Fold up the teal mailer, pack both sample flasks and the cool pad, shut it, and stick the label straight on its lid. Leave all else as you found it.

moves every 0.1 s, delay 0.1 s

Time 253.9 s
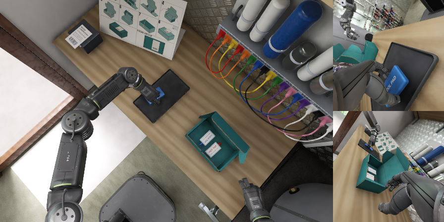C578 R570729221507596526479476595038t513514604i520565606m505565605r492533556l482533550e568689114 L479763326533591524441500581048t513492605i520431605m506431605r492466554l482467549e414700278

Lr500500498
Lr500500498l500500498
Lr500500498l500500498
hold
Li500508499m500507499r500500498l500500498
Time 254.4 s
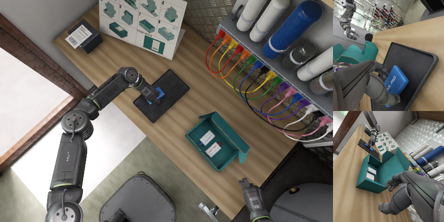C578 R570729221507596526479476595038t513514604i520565606m505565605r492533556l482533550e568689114 L479763326533591524441500581047t513492605i520432605m505432605r492466550l482466545e414700278

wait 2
L499494499t500484498r500499499l500499499
L499486499
L500467499
L501450497r499499499l500499499e485476505
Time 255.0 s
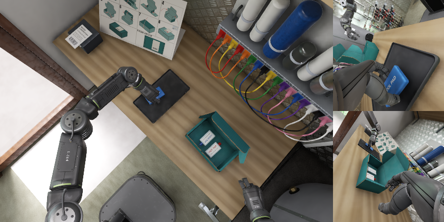C578 R570729221507596526479476595038t513514604i520565606m505565605r492533556l482533550e568689114 L479761326533591524441500581047t513491605i520432605m505431605r492466548l482465543e413699278

L507441489
L515442479
L526456466500499500500
L536471456500498499500t501484498r500499499
